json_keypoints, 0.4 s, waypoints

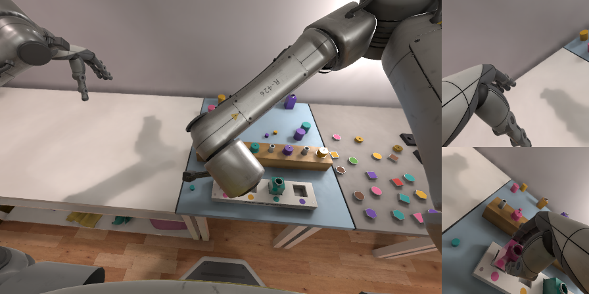R 397 10 88, 0 0 -100, 100 -1 0, 31, tips 15 26 134, 26 73 135, 7 73 135, -11 47 61. L 608 441 235, 0 0 -100, -100 0 0, 104, tips 9 10 133, 25 -112 135, 6 -113 135, -11 -113 131. Base. Camera 132 8 539, 64 5 -77, 7 -100 0
{"right": {"points": [397.2, 10.3, 208.1, 371.5, 10.7, 88.2, 422.2, 10.0, 88.0], "thumb": [14.6, 26.1, 133.9], "index": [25.7, 73.1, 135.4], "middle": [7.0, 73.0, 135.1], "ring": [-10.8, 46.6, 60.5]}, "left": {"points": [608.5, 440.8, 354.6, 546.3, 440.6, 234.7, 670.0, 440.7, 234.4], "thumb": [8.8, 9.9, 133.1], "index": [24.9, -112.5, 134.8], "middle": [6.5, -112.6, 135.3], "ring": [-11.4, -113.2, 131.3]}, "base": [0.0, 0.0, 0.000]}

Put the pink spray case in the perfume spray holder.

{"right": {"points": [398.5, 9.2, 208.4, 379.9, 9.5, 88.5, 416.1, 9.1, 88.3], "thumb": [16.2, 46.9, 128.1], "index": [24.6, 64.5, 133.4], "middle": [6.5, 62.4, 132.0], "ring": [-10.8, 46.7, 60.6]}, "left": {"points": [608.3, 441.0, 354.6, 546.1, 440.8, 234.8, 669.8, 440.9, 234.5]}, "base": [0.0, 0.2, 0.000]}
